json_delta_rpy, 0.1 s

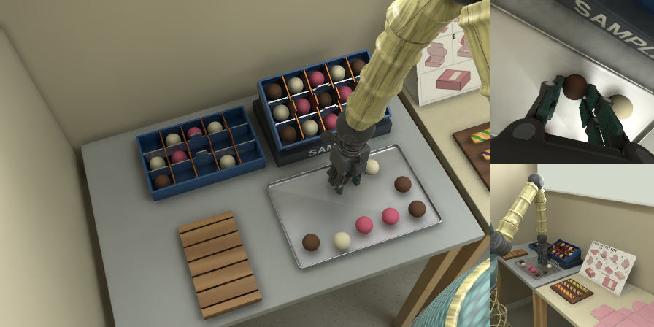R 547 -258 893, 1 1 -100, -30 -95 -1, 40. Base. Camera 180 387 2100, 41 -35 -84, -72 -69 -6

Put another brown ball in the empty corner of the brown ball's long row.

{"arm": {"position": {"x": 0.3, "y": 0.2, "z": 3.3}, "grip": 0.34}}
